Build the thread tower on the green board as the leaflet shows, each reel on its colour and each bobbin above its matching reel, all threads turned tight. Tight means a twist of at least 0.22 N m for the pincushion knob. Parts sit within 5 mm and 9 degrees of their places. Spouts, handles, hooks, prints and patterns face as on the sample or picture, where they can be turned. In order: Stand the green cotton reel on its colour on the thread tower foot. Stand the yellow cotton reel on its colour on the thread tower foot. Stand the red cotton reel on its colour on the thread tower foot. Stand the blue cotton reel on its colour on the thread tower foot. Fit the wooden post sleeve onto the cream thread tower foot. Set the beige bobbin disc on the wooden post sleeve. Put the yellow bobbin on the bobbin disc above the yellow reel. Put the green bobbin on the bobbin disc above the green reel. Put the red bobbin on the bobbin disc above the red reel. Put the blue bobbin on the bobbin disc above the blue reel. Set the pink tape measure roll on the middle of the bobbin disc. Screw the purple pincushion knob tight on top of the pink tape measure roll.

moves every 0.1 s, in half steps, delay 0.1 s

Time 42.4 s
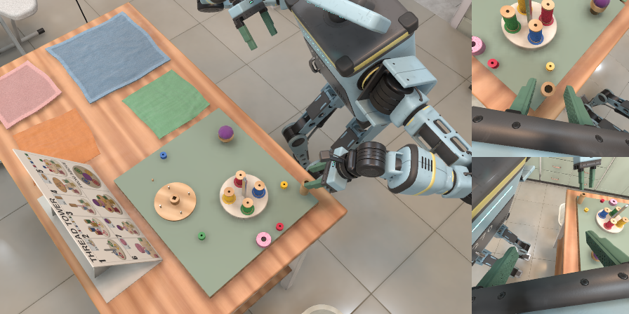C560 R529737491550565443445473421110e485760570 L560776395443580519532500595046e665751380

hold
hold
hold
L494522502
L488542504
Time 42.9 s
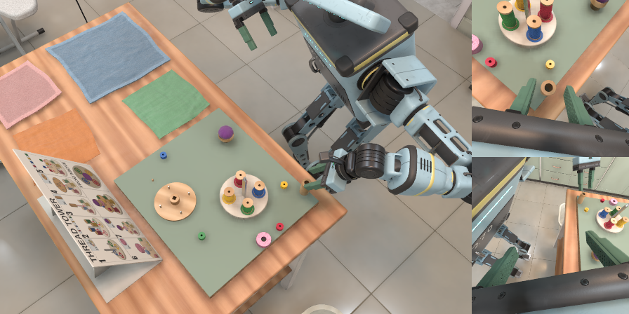C560 R529737491550565443445473421110e485760570 L560777395444580519533501594046e665751380

L488542504
L494534502
L498524501
L500514500
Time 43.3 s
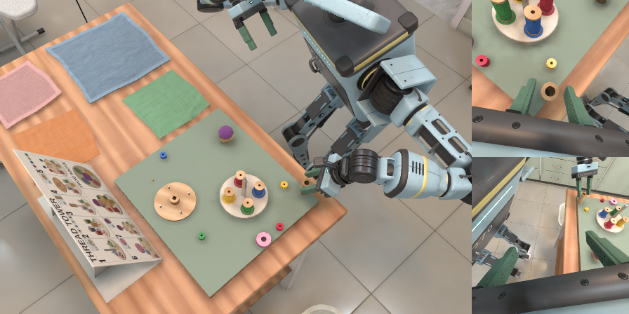C560 R529737491550565443445473421110e485760570 L558786396444581519533501594046e665750380

hold
hold
L500500500500500500473
hold
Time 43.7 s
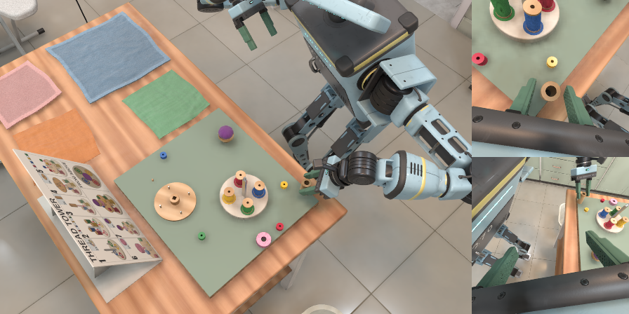C560 R529737491550565443445473421110e485760570 L558787396444580519533501594046e665750380

hold
hold
hold
L500500500502500499492
hold
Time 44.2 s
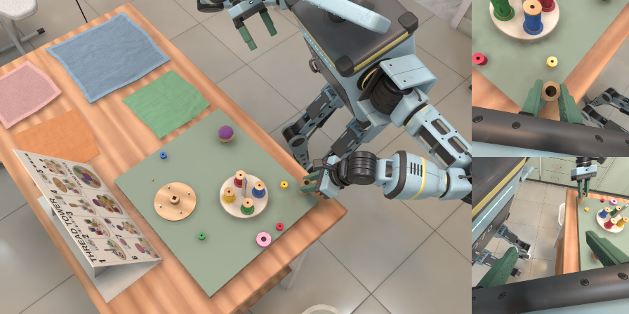C560 R529737491550565443445473421110e485760570 L558787396444580519533500594026e665750380

hold
L494482499500496500500
L486464498500492500500
L468446496500486500500
